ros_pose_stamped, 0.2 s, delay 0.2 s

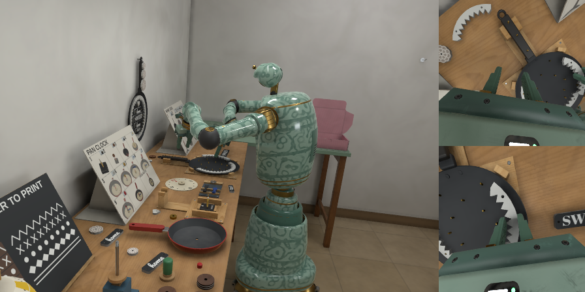R 396 33 46, 30 7 -95, 24 -97 1, 24. L 505 253 132, 27 -20 -94, -58 -81 0, 43. Base. Camera -238 1773 631, 32 -90 -28, -93 -36 8
right_pose: {position: {x: 0.3960, y: 0.0331, z: 0.0462}, orientation: {x: -0.981, y: -0.119, z: -0.154, w: 0.015}}
right_gripper: {position: 0.0245}
left_pose: {position: {x: 0.5045, y: 0.2530, z: 0.1325}, orientation: {x: 0.938, y: -0.300, z: 0.163, w: 0.053}}
left_gripper: {position: 0.0434}
base: {forward: 0.0000, left: 0.0000, turn_left: 0.000}

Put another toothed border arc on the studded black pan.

right_pose: {position: {x: 0.3959, y: 0.0340, z: 0.0409}, orientation: {x: -0.978, y: -0.141, z: -0.153, w: 0.018}}
right_gripper: {position: 0.0201}
base: {forward: -0.0001, left: 0.0001, turn_left: 0.000}
